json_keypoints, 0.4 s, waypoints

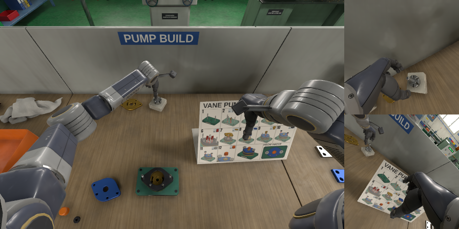R 383 -220 303, 0 0 -100, 100 -2 0, 65, tips 15 -8 124, 15 101 125, 6 43 74, -10 40 66, -21 39 60. L 699 89 126, 0 -1 -100, -99 -11 0, 62, tips 15 -8 124, 24 -86 126, 6 -86 125, -10 -40 66, -21 -39 60. Base. Head 0 53. Camera 108 -1 706, 60 0 -80, 0 -100 0
{"right": {"points": [383.5, -220.4, 422.9, 340.9, -219.5, 303.1, 425.5, -220.9, 302.8], "thumb": [14.6, -7.6, 124.1], "index": [14.7, 100.9, 125.2], "middle": [6.5, 43.3, 73.8], "ring": [-9.9, 40.4, 66.0], "little": [-21.4, 39.2, 59.8]}, "left": {"points": [699.3, 89.8, 246.1, 658.0, 84.4, 126.3, 739.8, 93.8, 125.9], "thumb": [15.2, -8.3, 124.4], "index": [23.7, -85.6, 125.9], "middle": [5.9, -85.7, 125.3], "ring": [-9.9, -40.1, 66.3], "little": [-21.5, -39.2, 59.8]}, "base": [0.0, 0.0, 0.000], "head": [-0.001, 0.926]}

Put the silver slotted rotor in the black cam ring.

{"right": {"points": [383.8, -220.6, 422.8, 340.8, -219.7, 303.0, 425.9, -221.1, 302.6], "thumb": [14.7, -7.5, 124.1], "index": [14.7, 100.8, 125.3], "middle": [5.8, 43.2, 73.1], "ring": [-10.0, 40.5, 66.2], "little": [-20.7, 39.4, 59.3]}, "left": {"points": [705.8, 83.5, 170.6, 666.5, 73.9, 50.3, 746.5, 93.9, 50.9], "thumb": [15.4, -8.0, 124.4], "middle": [5.9, -85.8, 125.3], "ring": [-10.0, -39.9, 66.7], "little": [-21.5, -38.5, 59.8]}, "base": [-0.1, 0.2, 0.000]}
